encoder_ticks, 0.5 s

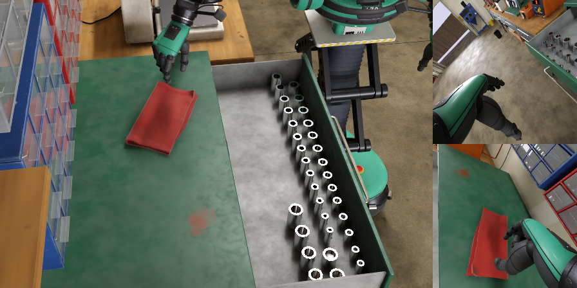R joints -41 80 78 93 64 -89 30, 393 -641 255, 1 0 -100, 73 -69 0, 29, tips 15 16 124, 15 77 125, 6 43 74, -10 40 66, -21 39 59. L joints 105 14 -69 79 61 -97 59, 566 -16 301, 0 0 -100, -100 0 0, 96, tips 15 12 123, 21 -106 124, 4 -106 125, -13 -107 122, -28 -104 102. Torso joints 266. Camera 1527 -684 1181, -68 9 -73, 13 99 0
1579,2963,2937,3104,2773,1035,2392,29,15,16,124,15,77,125,6,43,74,-10,40,66,-21,39,59,3244,2207,1260,2952,2742,944,2716,96,15,12,123,21,-106,124,4,-106,125,-13,-107,122,-28,-104,102,266

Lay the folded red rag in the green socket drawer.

1517,2861,2888,3200,2746,1131,2436,29,16,17,124,15,77,125,6,43,74,-10,41,66,-21,39,60,3243,2208,1259,2952,2742,945,2716,96,15,12,123,21,-106,124,4,-106,125,-13,-107,122,-28,-104,102,267
